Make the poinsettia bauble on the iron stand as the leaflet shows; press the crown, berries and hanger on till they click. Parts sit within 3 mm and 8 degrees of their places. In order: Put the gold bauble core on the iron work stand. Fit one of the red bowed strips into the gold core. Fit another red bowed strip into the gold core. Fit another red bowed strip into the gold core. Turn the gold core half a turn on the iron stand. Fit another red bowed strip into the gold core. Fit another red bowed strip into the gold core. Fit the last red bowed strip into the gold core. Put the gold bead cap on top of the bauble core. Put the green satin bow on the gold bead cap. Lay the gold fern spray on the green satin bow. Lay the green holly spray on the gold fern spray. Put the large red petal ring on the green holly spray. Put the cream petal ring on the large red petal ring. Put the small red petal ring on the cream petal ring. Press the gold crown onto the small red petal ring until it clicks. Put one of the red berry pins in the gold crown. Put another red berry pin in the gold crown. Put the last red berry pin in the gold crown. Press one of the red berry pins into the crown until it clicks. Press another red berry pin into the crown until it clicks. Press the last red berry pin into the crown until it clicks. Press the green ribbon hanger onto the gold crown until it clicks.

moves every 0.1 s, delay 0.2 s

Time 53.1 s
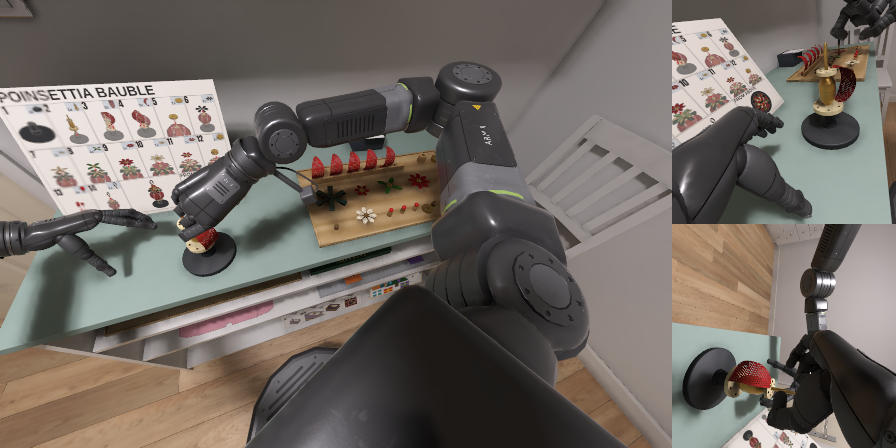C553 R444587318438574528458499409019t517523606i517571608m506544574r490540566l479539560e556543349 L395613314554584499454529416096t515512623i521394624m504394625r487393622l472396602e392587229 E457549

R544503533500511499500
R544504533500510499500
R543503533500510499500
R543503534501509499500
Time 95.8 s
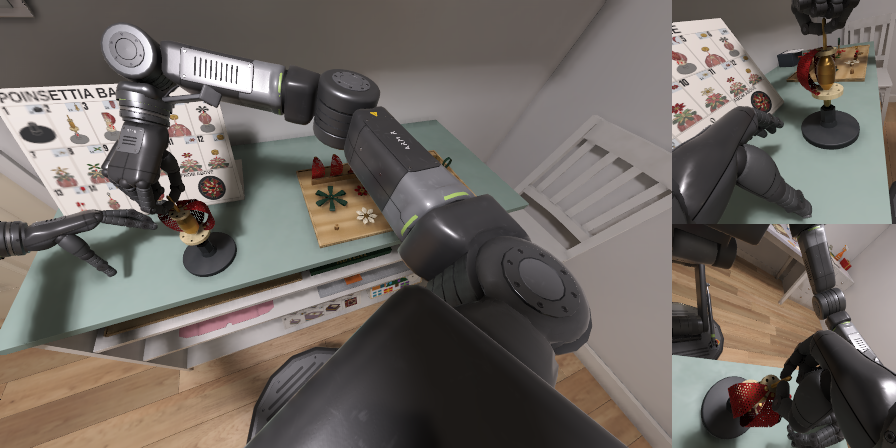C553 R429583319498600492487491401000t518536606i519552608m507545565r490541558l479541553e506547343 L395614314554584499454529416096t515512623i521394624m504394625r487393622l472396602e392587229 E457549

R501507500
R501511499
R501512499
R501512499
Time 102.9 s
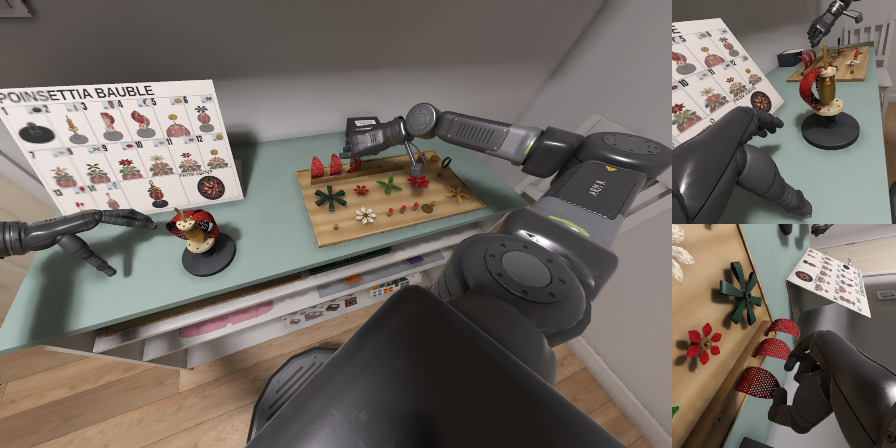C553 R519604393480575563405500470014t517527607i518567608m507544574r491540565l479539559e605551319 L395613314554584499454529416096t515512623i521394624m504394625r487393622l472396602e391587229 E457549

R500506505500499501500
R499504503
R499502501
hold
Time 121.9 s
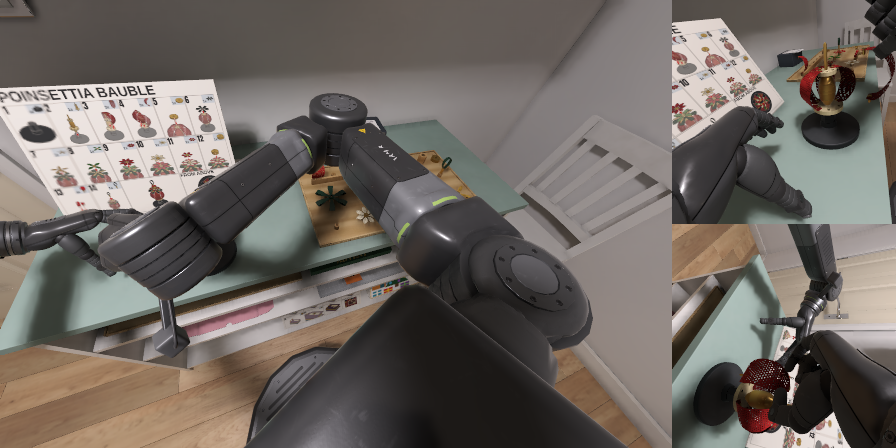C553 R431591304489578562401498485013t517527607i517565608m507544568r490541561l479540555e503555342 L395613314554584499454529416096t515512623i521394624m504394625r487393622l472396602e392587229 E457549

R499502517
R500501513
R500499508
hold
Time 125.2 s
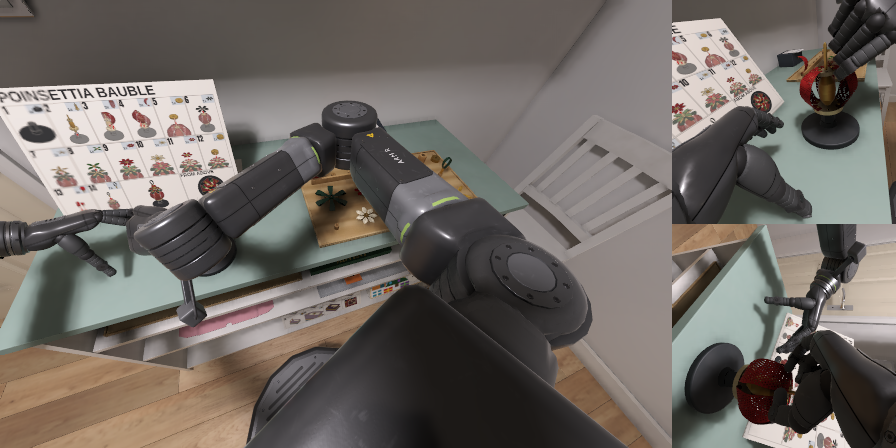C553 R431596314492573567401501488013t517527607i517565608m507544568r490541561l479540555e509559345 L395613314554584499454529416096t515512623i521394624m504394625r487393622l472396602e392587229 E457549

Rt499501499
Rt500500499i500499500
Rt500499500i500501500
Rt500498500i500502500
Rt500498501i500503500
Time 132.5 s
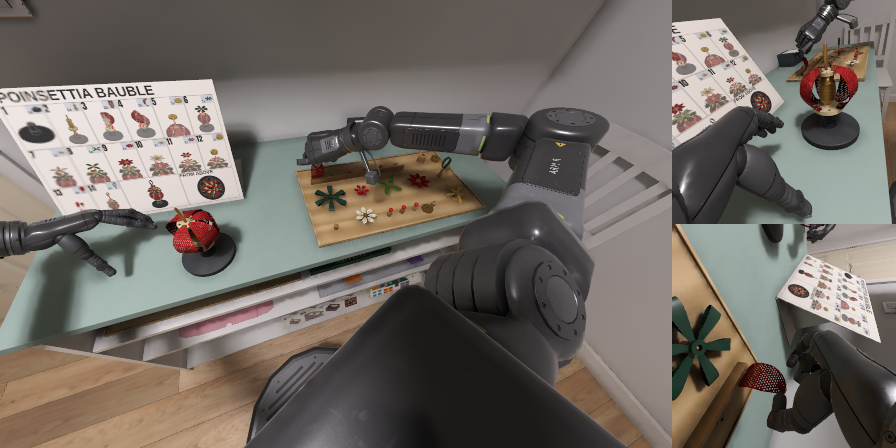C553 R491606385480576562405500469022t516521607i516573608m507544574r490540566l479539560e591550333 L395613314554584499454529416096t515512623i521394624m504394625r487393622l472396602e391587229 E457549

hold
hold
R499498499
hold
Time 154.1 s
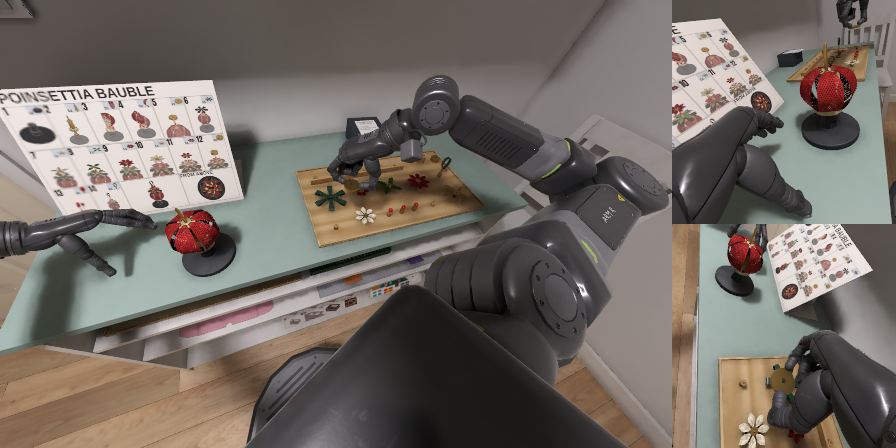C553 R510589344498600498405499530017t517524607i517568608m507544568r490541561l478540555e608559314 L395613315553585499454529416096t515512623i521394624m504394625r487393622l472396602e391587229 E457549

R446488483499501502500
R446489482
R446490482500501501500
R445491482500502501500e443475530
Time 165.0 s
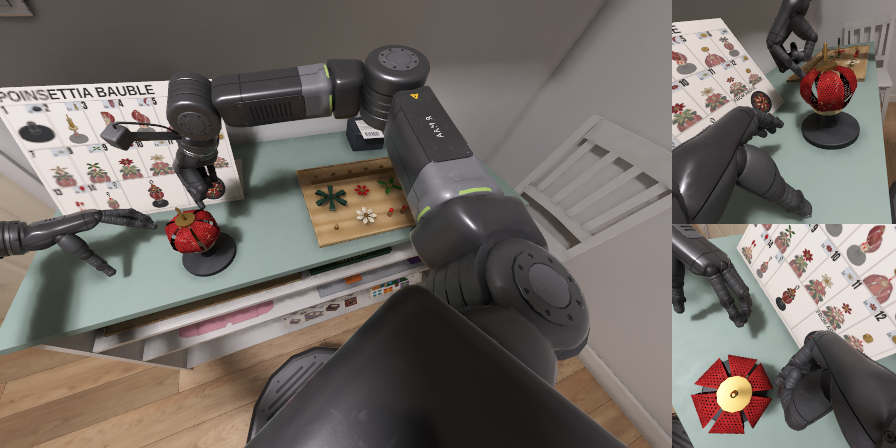C553 R432599335508594467427528563000t521544580i517548625m506543574r490540566l477539559e524540349 L395613314554584499454529416096t515512623i521394624m504394625r487393622l472396602e392587228 E457549

R503499498
R503499499
R503499499
hold
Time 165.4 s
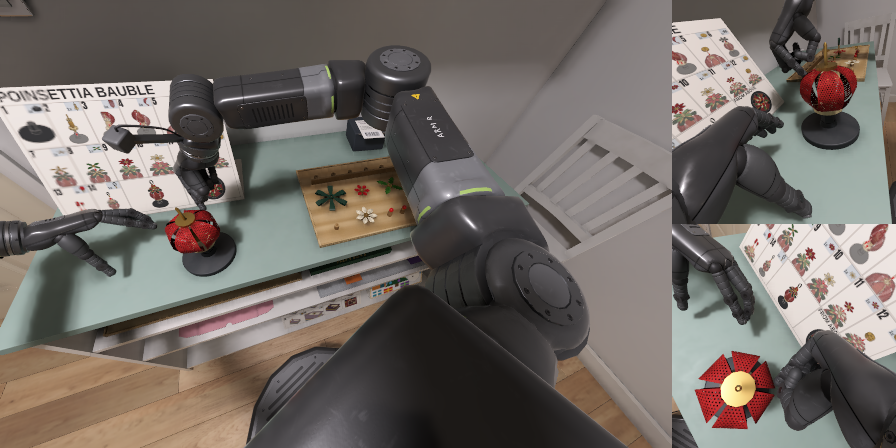C553 R432599334508594467427528562000t521544580i517548625m506543574r490540566l477539559e525540349 L395613314554584499454529416096t515512623i521394624m504394625r487393622l472396602e392587228 E457549

hold
hold
hold
R500498502
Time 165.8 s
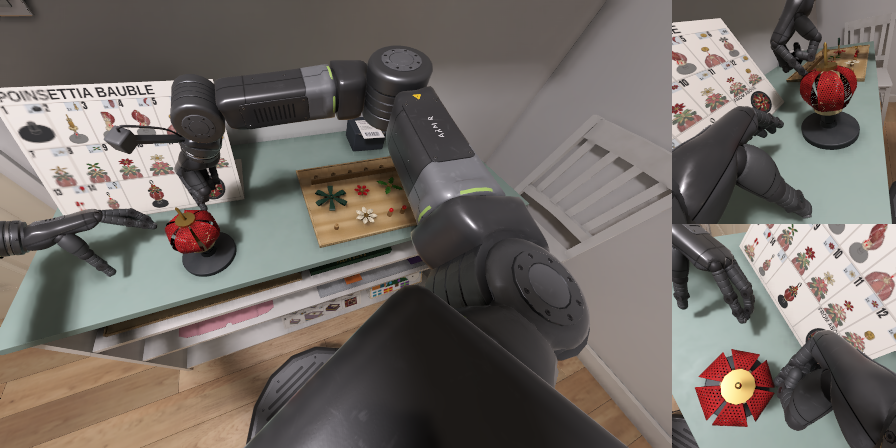C553 R433599334508594467427528562000t521544580i517548625m506543574r490540566l477539559e525540349 L395613314554584499454529416096t515512623i521394624m504394625r487393622l472396602e391587228 E457549

R500496505
R500494508
R500491508e500494499
R500484506
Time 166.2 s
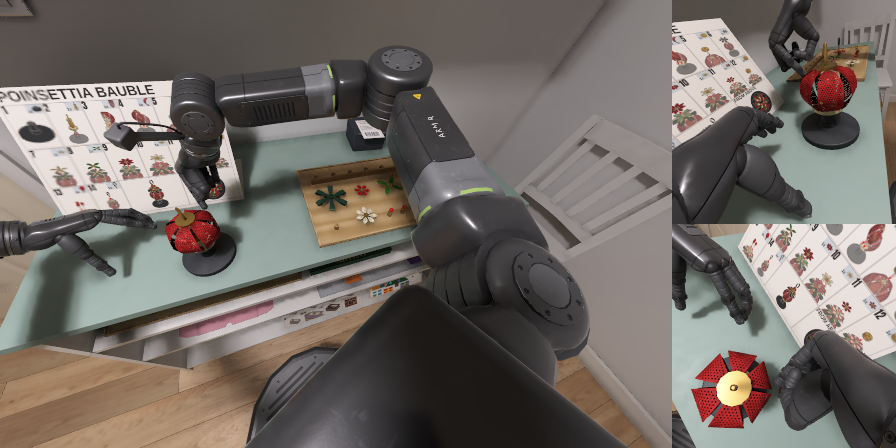C553 R433599335508594467427528562000t521544580i517548625m506543574r490540566l477539559e525540349 L395613314554584499454529416096t515512623i521394624m504394625r487393622l472396602e392587228 E457549

R500475504
R500471504
R499471504
R499477503
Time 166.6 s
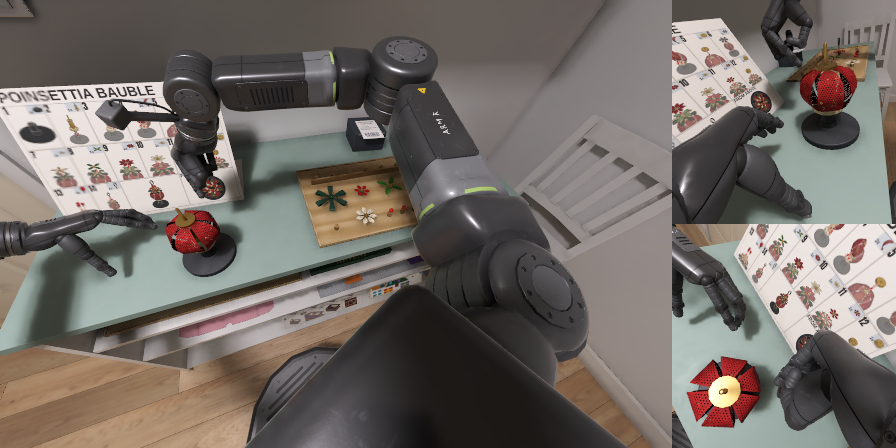C553 R432593338508594467427528562000t521544580i517548625m506543574r490540566l477539559e526537349 L395613314554584499454529416096t515512623i521394624m504394625r487393622l472396602e392587228 E457549

R500485501
R501493500
hold
hold
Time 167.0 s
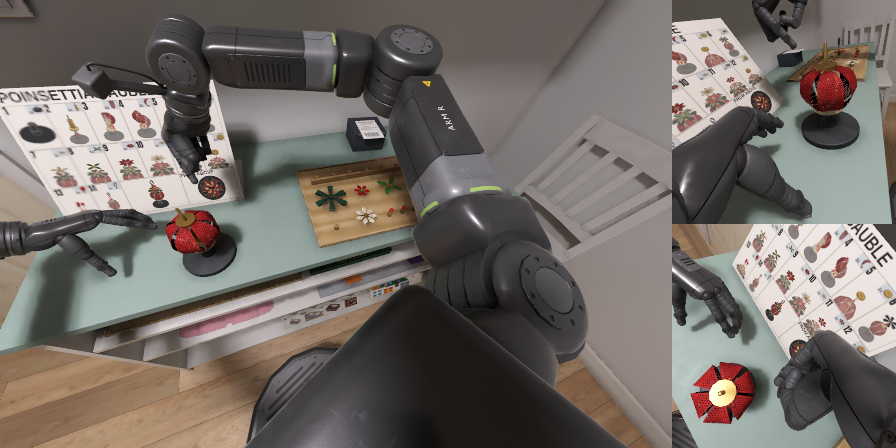C553 R432583339508594467427528562000t521544580i517548625m506543574r490540566l477539559e525534348 L395614314554584499454529416096t515512623i521394624m504394625r487393622l472396602e392587229 E457549

hold
Rt500500502i500503501
Rt499498518i498517504
Rt496481538i497538504l501500500
Rt495458540i498543500
Rt495448523i500540495
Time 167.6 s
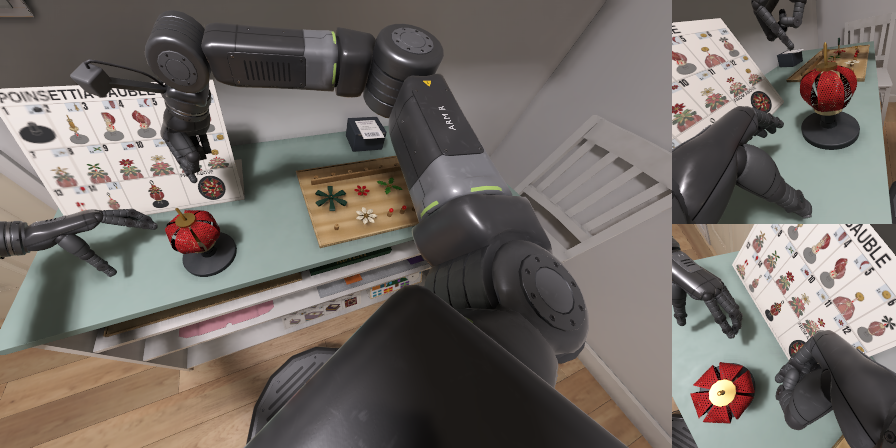C553 R432583339508594467427528562000t521544592i516558627m506543574r490540566l477539559e525534348 L395613314554584499454529416096t515512623i521394624m504394625r487393622l472396602e392587229 E457549

Rt498463506l501500500
Rt499482499
Rt499493498
Rt500497499
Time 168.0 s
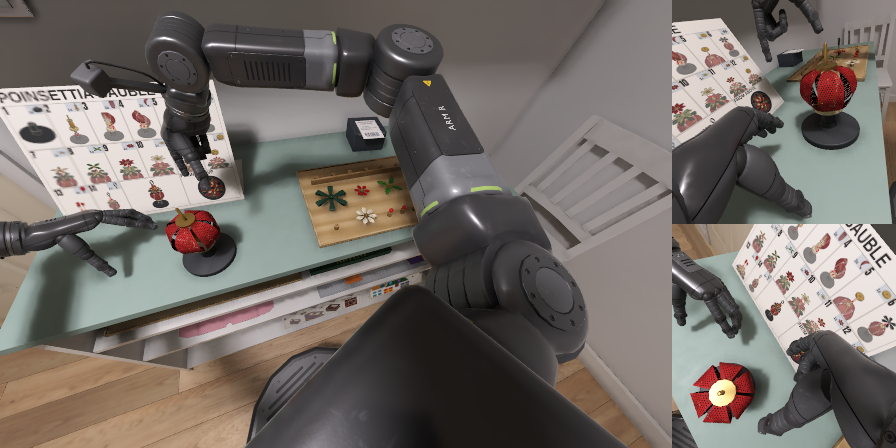C553 R432583339508594467427528562066t515492624i515604624m506543574r490540566l478539559e525534348 L395613314554584499454529416096t515512623i521394624m504394625r487393622l472396602e392587228 E457549

hold
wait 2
R505499497501499500500t500506502i500492502
R511500494501496500500t500511502i500486502
R522502492503493501500t500514501i500483496
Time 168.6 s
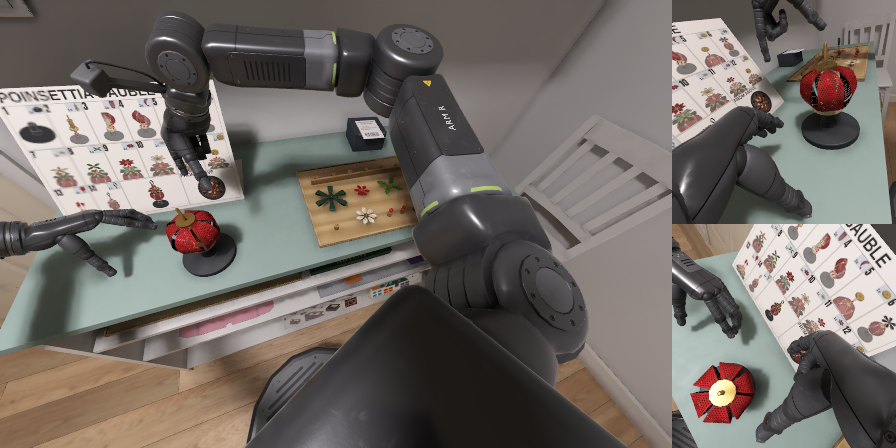C553 R432583339508594467427528562071t515488623i515605624m506543574r490540566l479539559e525534348 L395613314554584499454529416096t515512623i521394624m504394625r487393622l472396602e392587228 E457549

R532506493504490502500i500487492e531501504
R542510499505487502500t499507496i500489485
R548514506505485502500t499508490i500493488
R550517513505485503500t500512483
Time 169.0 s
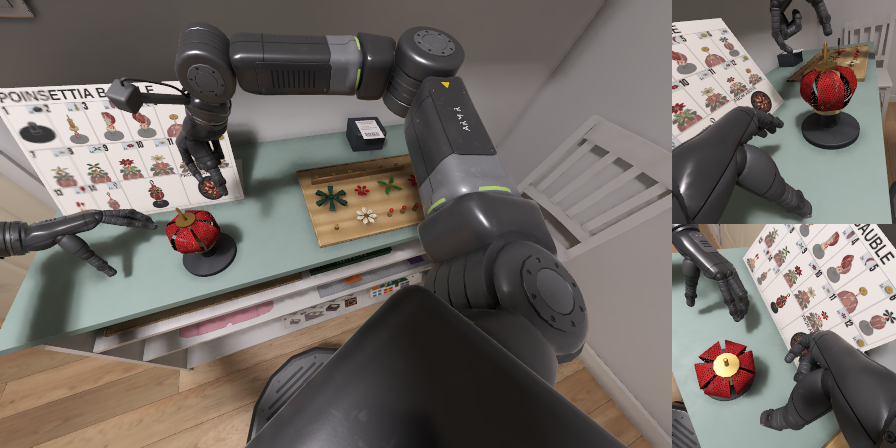C553 R440585337510595472421525556047t516502625i515586621m506543574r490540566l479539559e534534349 L395614314554584499454529416096t515512623i521394624m504394625r487393622l472396602e392587228 E457549

R548519516505486503500t501508487i501498497
R547519519505486503500t500501501i501497498m500500499r500500499
R546519520505486503500t499498501i500499499m500501500r500501500
R545520522504486503500t500501498m500501500r500501500
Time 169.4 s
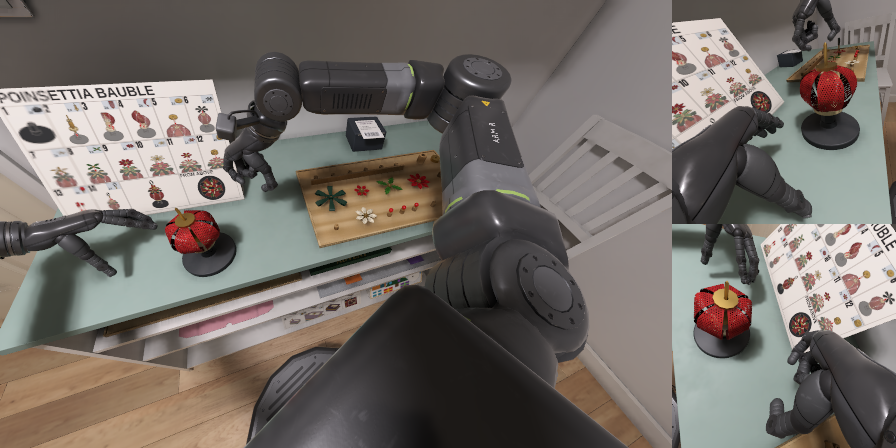C553 R462593343511598483409517538031t516515609i516578608m506543574r490540566l479539559e555541349 L395613314554584499454529416096t515512623i521394624m504394625r487393622l472396602e391587228 E457549

R544520523504487503500t500504495i500499500m500500498r500500498l500501498
R544521525504487504500t500503496i500501500m500499500r500499500l500500501
R543521525504486504500t499501500i500498499m500499500r500500499l501500500
R542523524504485504500t500500499i500501500m500500501r500500501l500500501
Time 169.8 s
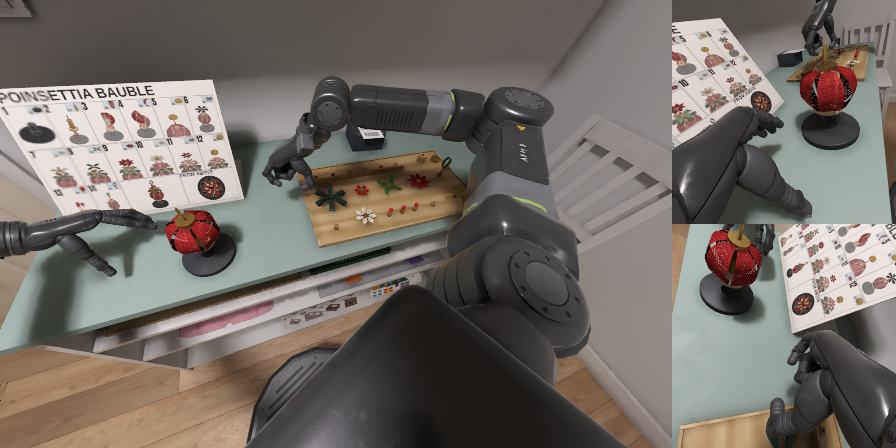C553 R480602353509599491403510521029t516516609i516577608m506544573r490540565l479539558e575548343 L395613314554584499454529416096t515512623i521394624m504394625r487393622l472396602e391587229 E457549

R541523523504485505500
R535521519504486505500t501500498
R527519514504488504500
R515516507503492502500
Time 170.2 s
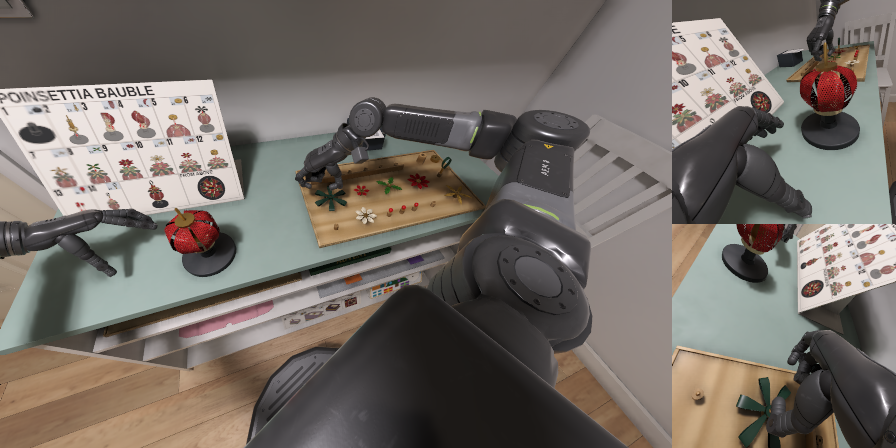C553 R495610362504600496400504503029t515517608i516577607m506543574r490540566l478539559e588553335 L395613314554584499454529416096t515512623i521394624m504394625r487393622l472396602e391587229 E457549

R506512502
R501506499
R500502499
hold
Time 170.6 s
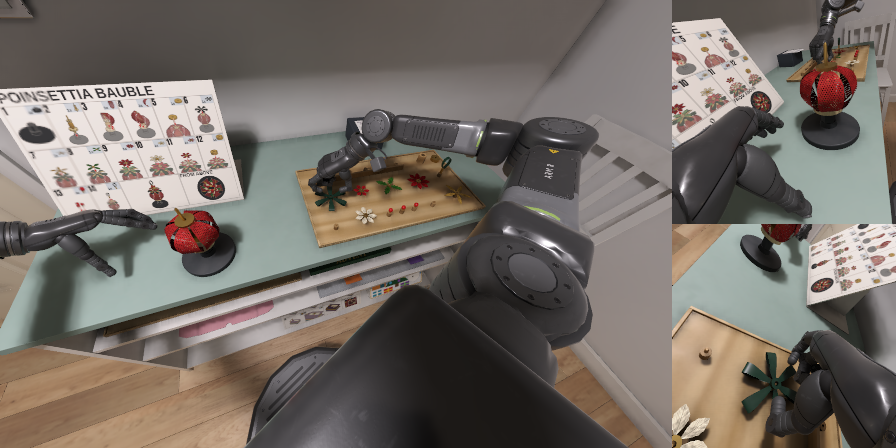C553 R503618367500600500400500492029t516517607i516578608m506544574r490540566l478539559e591554333 L395613314554584499454529416096t515512623i521394624m504394625r487393622l472396602e391587229 E457549

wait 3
R499498498
R498498498
hold
hold
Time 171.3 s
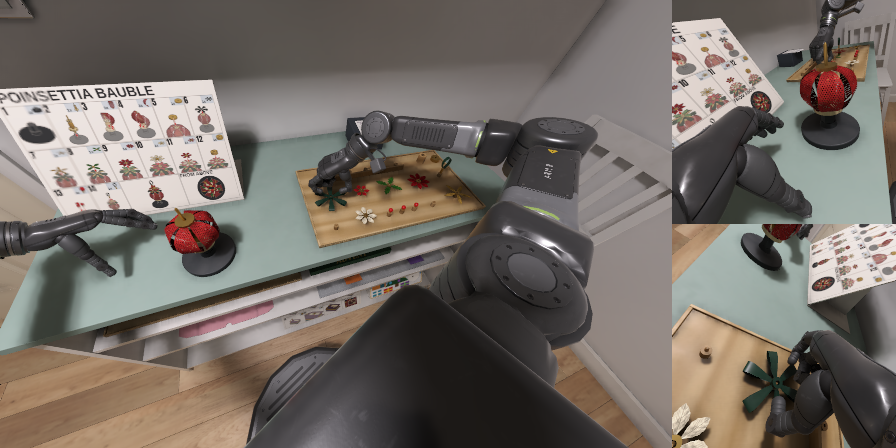C553 R503618367500600500400500492029t516517607i516578608m506544574r490540566l478539559e591554333 L395613314554584499454529416096t515512623i521394624m504394625r487393622l472396602e391587229 E457549

hold
R501502499
R501506499
R500509500
R500509500
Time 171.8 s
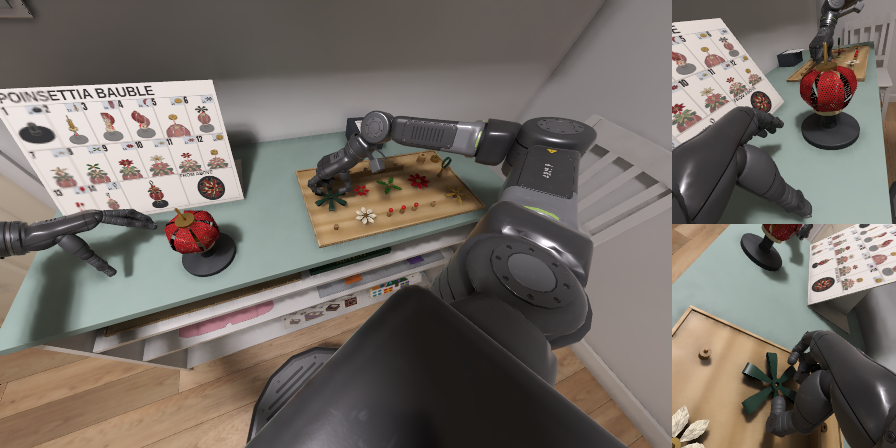C553 R502619367500600500400500492029t516517607i516578608m506544574r490540566l478539559e591554333 L395613314554584499454529416096t515512623i521394624m504394625r487393622l472396602e391587229 E457549

R500508499
R500506499
hold
hold
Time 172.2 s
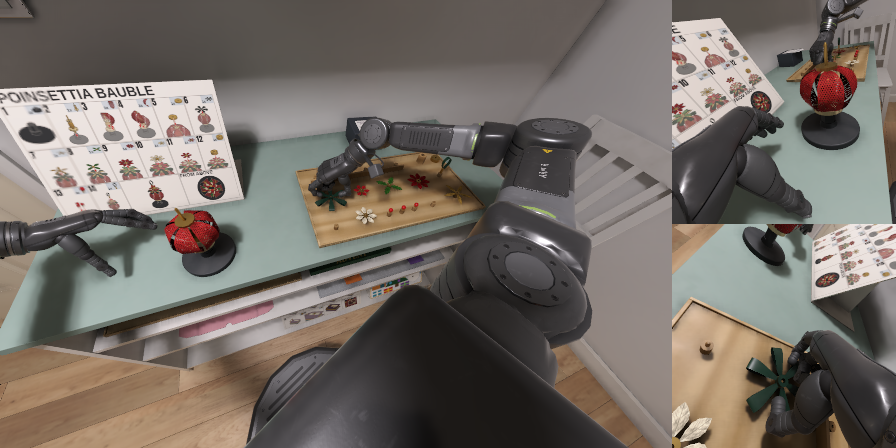C553 R503623367500600500400500492029t516517607i516578608m506544574r490540566l478539559e590554334 L395613314554584499454529416096t515512623i521394624m504394625r487393622l472396602e391587229 E457549

hold
Rt500505500i500495500
hold
Ri501495500
Rt501503500i501495500
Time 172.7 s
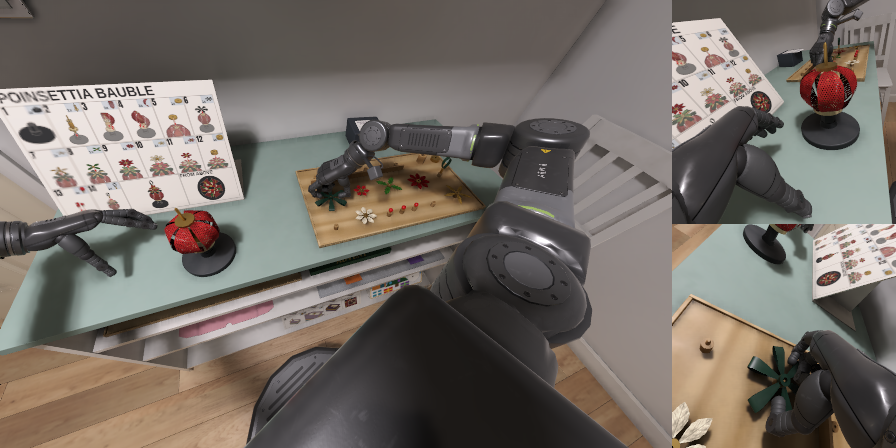C553 R503624367500600500400500492028t516518607i516577608m506544574r490540566l478539559e590555334 L395613314554584499454529416096t515512623i521394624m504394625r487393622l472396602e391587229 E457549

Ri501495500
Ri500495500
Rt500502500i500495500
Rt500503500i500495500
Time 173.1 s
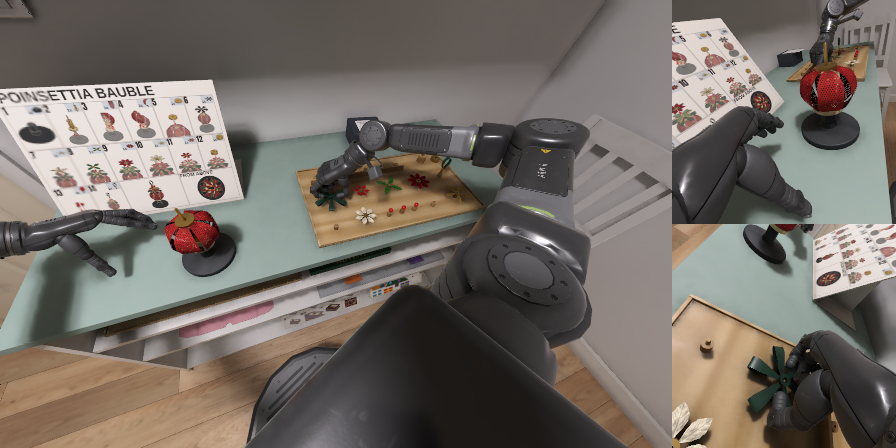C553 R503624367500600500400500492019t517523607i517570608m506544574r490540566l478539559e590555334 L395613314554584499454529416096t515512623i521394624m504394625r487393622l472396602e391587229 E457549

Rt500504500i500495500
Rt501504500i501495500
Rt501504500i501494500
Rt501505499
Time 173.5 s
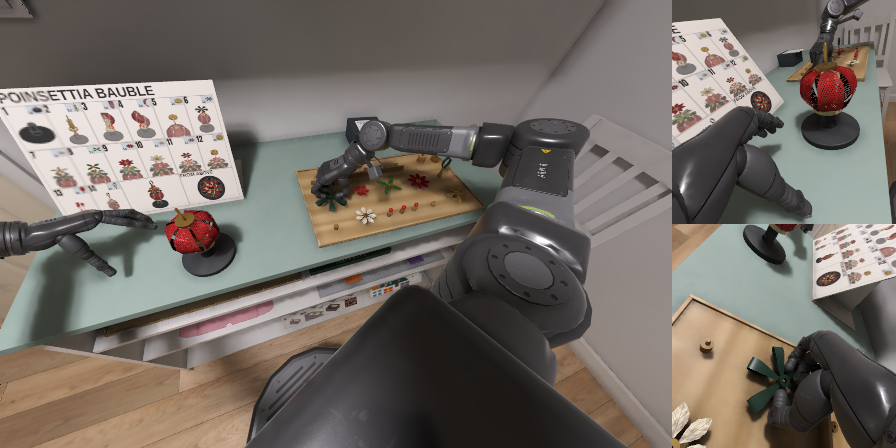C553 R503623367500600500400500492014t517525607i517565608m506544574r490540566l478539559e590555334 L395613314554584499454529416096t515512623i521394624m504394625r487393622l472396602e391587229 E457549

Ri501493499
Rt500506499
Ri501492498
R501501498t500507499
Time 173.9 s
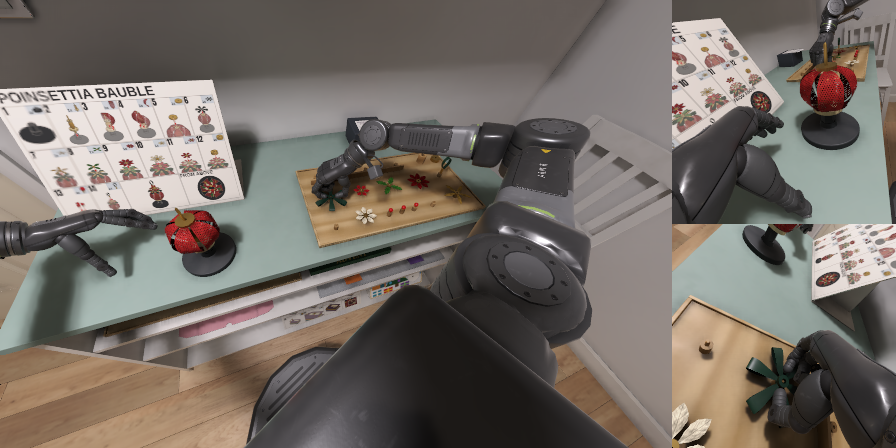C553 R502623367500600500400500492013t517526608i518564610m506544574r490540566l478539559e590555334 L395613315554584499454529416096t515512623i521394624m504394625r487393622l472396602e391587229 E457549

Ri501492498
hold
Ri501491497
hold
Rt500502498
Rt500504497i501494496
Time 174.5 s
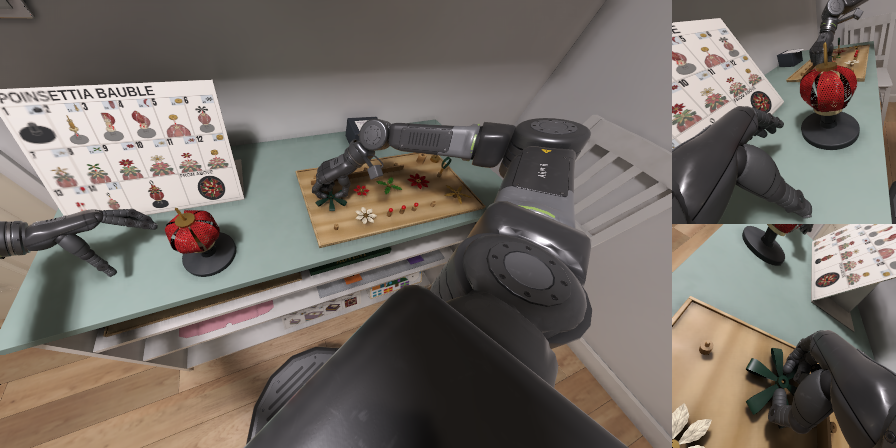C553 R502623367500600500400500492012t517526609i517563611m506544574r490540566l478539559e590555334 L395613315554584499454529416096t515512623i521394624m504394625r487393622l472396602e391587229 E457549

Rt501505497i502493496m500500498r500500498l501500498
Rm500500497r500500497
Rm500500497l501500497
R501500498m500500497r500500497
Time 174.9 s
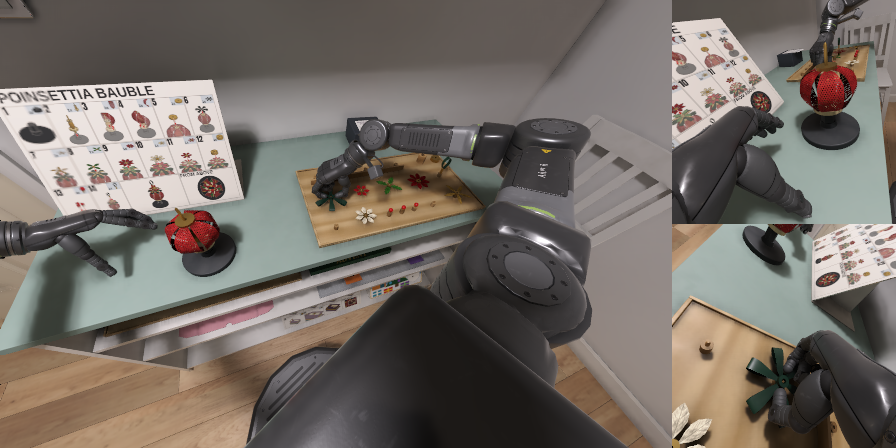C553 R502623367500600500400500492012t517526608i518564610m506544573r490540565l479539558e590555334 L395613315554584499454529416096t515512623i521394624m504394625r487393622l472396602e391587229 E457549

R501498498
R500497498m500500498r500501498l500501499
R500496498
R500494498
R500493499
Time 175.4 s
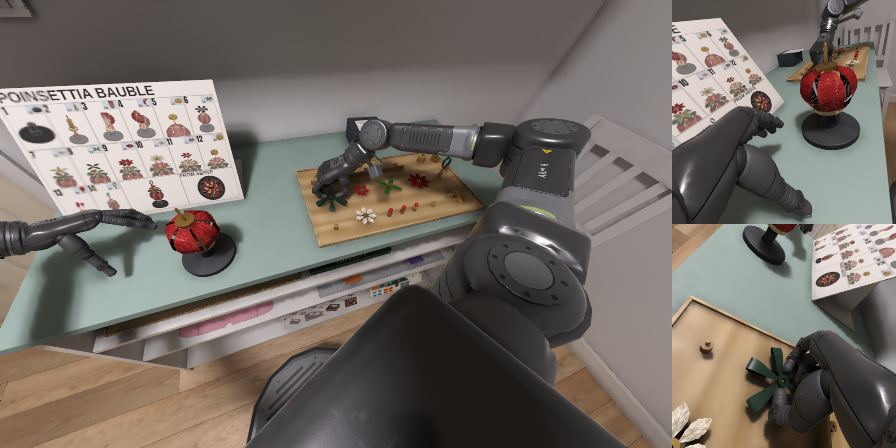C553 R503623367500600500400500492012t518526608i518564610m506544569r490540561l479540556e591555333 L395613314554584499454529416096t515512623i521394624m504394625r487393622l472396602e391587229 E457549

R500492499
R500491499
R500491499
R500491499
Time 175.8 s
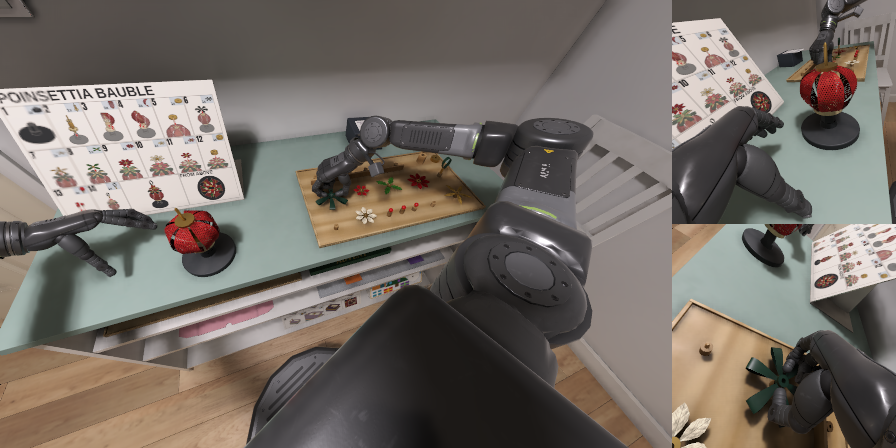C553 R503621367500600500400500492012t518526608i518564610m506544568r490541561l479540555e591554333 L395613314554584499454529416096t515512623i521394624m504394625r487393622l472396602e391587229 E457549

R500492499
R500494499
hold
hold
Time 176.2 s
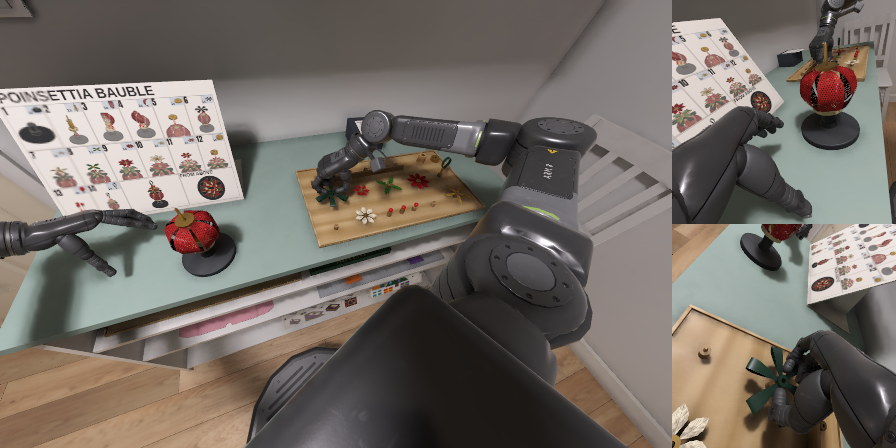C553 R503618367500600500400500492012t518526608i518564610m506544568r490541561l479540555e591554333 L395613314554584499454529416096t515512623i521394624m504394625r487393622l472396602e391587229 E457549

hold
R496495496500499500500
R491491493500498500500
R483486488500496500500e491496508
R476481484500494500500e487494510
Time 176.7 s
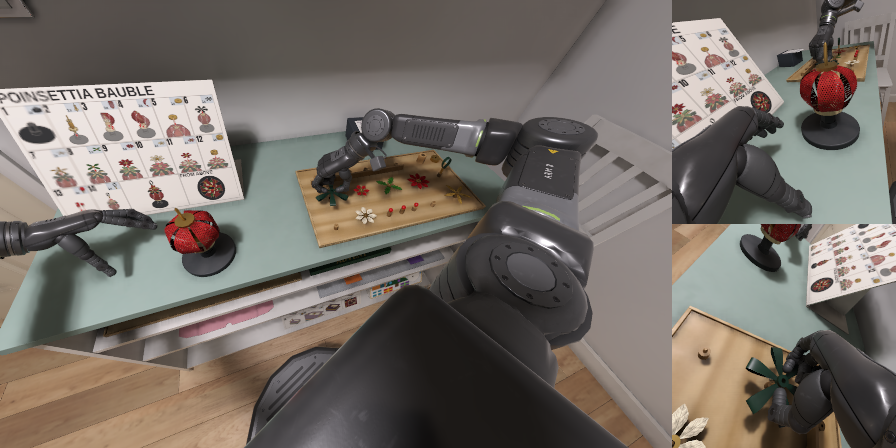C553 R502617367500600500400500491012t518526608i518564610m506544568r490541561l479540555e591554333 L395613314554584499454529416096t515512623i521394624m504394625r487393622l472396602e391587229 E457549

R468476479500493501500
R463474475500492500500
R460472473500492500500
R460472473500493500500
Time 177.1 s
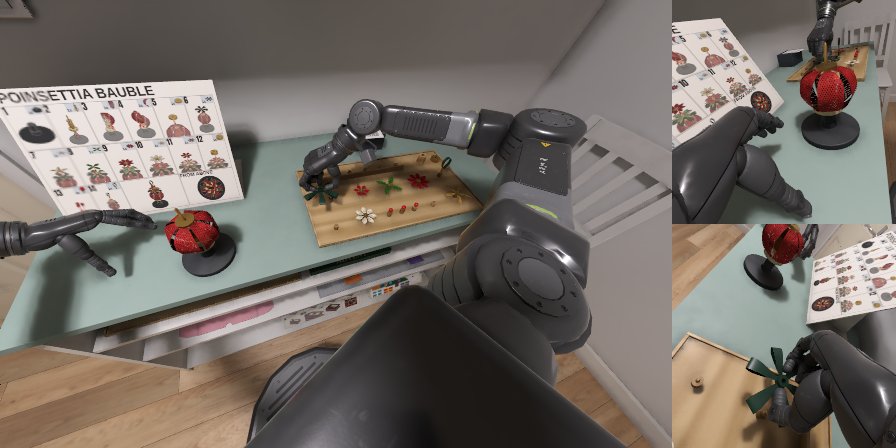C553 R493610361500600500401500484012t518526608i518564610m506544568r490541561l479540555e586552337 L395613314554584499454529416096t515512623i521394624m504394625r487393622l472396602e391587229 E457549

R459473473500493501500e468489516
R459474473499493501500e465486515
R459475473500493501500
R459476472500493500500
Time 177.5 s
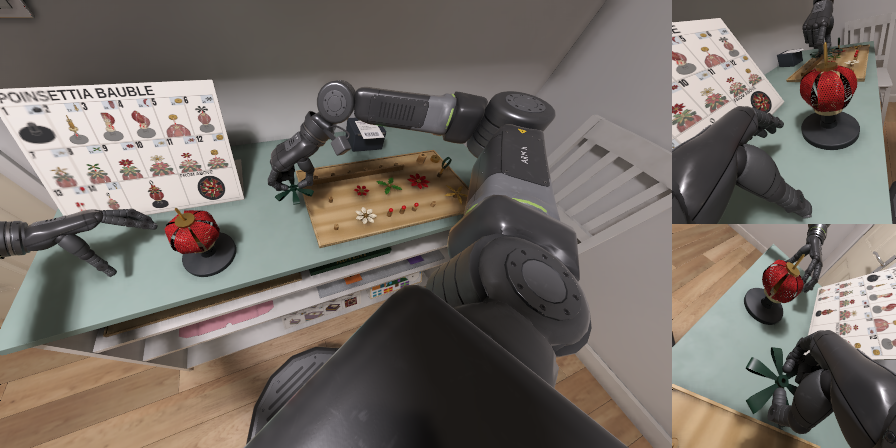C553 R476599350500600500404500473012t518526608i518564610m506544568r490541561l479540555e574549343 L395613314554584499453529416096t515512623i521394624m504394625r487393622l472396602e391587229 E457549

R459477472500493500500
R458477472500493501500e456486508
R458478472500492501500
R458480471500492500500
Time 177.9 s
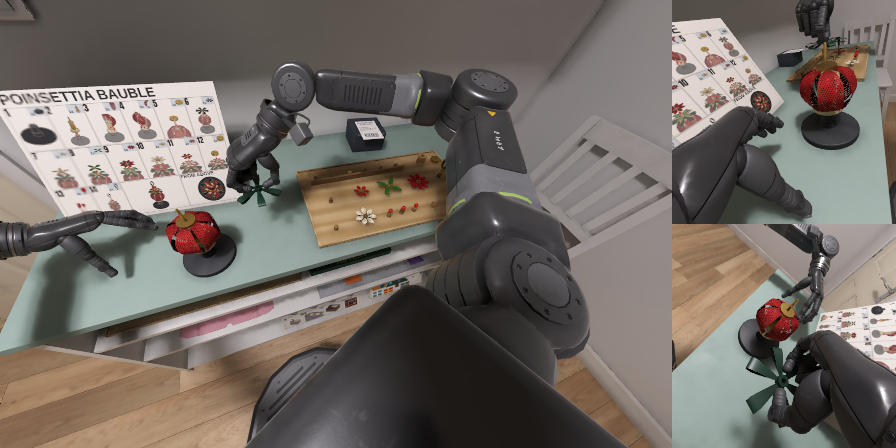C553 R459590340500600499407500463012t518526608i518564610m506544568r490541561l479540555e558544349 L395614315554584499454529416096t515512623i521394624m504394625r487393622l472396602e391587229 E457549

R457483472500492500500
R458487472500492501500e451491497
R464494475500492501500e458496496
R471500480500493501500e465498495
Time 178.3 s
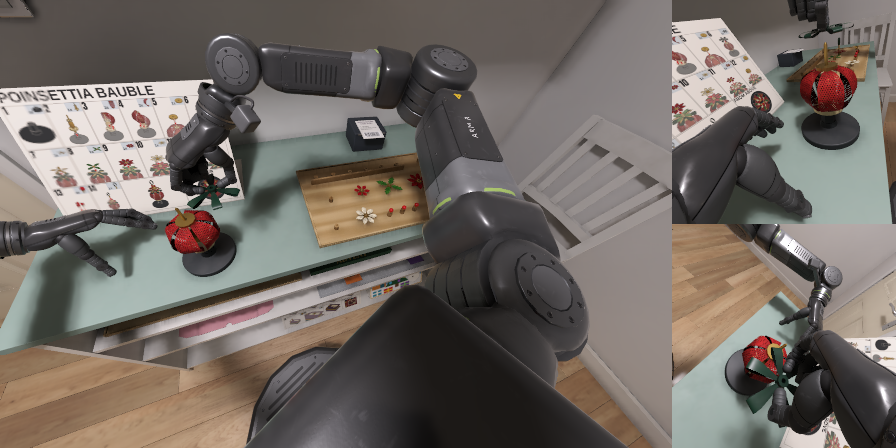C553 R442582328500600499412499453012t518526608i518564610m506544568r490541561l479540555e538539350 L395613314554584499454529416096t515512623i521394624m504394625r487393622l472396602e391587229 E457549

R484507489e478503497
R494507495
R501507498
R501502499
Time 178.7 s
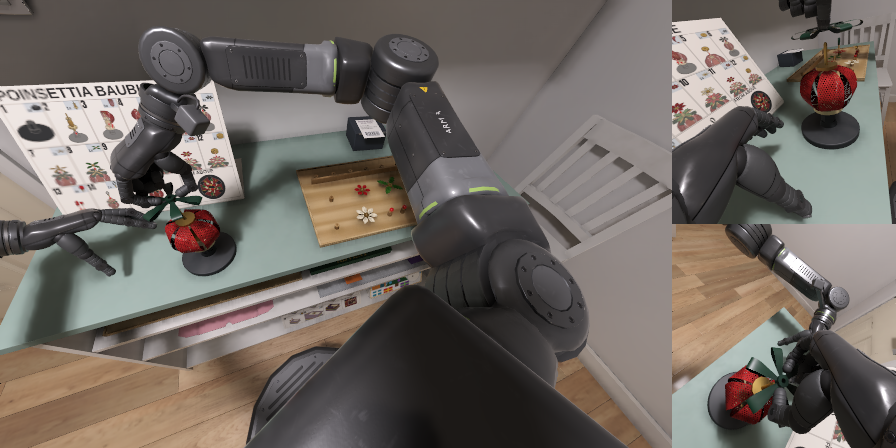C553 R429581320500600499416499445012t518526608i518564610m506544568r490541561l479540555e525537348 L395613314554584499454529416096t515512623i521394624m504394625r487393622l472396602e392587228 E457549

hold
hold
R501499499500499500500
hold
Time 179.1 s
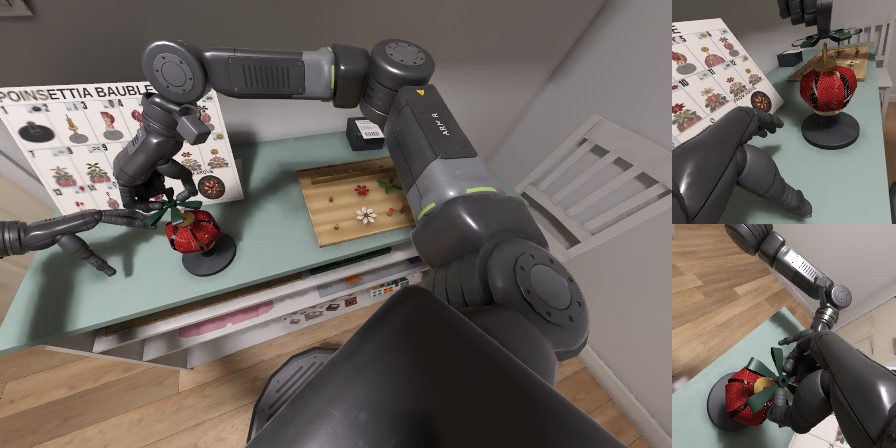C553 R429583320499600499416499445012t518526608i518564610m506544568r490541561l479540555e524538348 L395613314554584499454529416096t515512623i521394624m504394625r487393622l472396602e392587228 E457549

R501499499500501500500
R501500499500503501500
R502501499500503501500
R502501500
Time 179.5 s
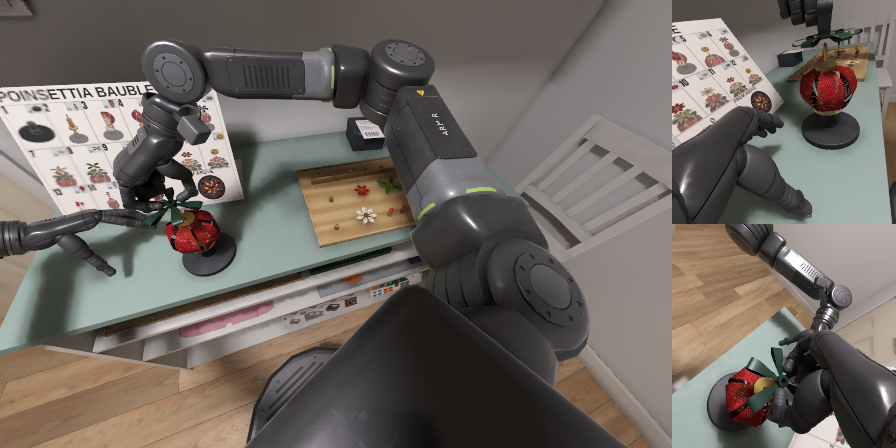C553 R429583320499600499416499446012t518526608i518564610m506544568r490541561l479540555e525538349 L395613314554584499454529416096t515512623i521394624m504394625r487393622l472396602e392587228 E457549

R501501500
R501503500
R501507499
R501511499
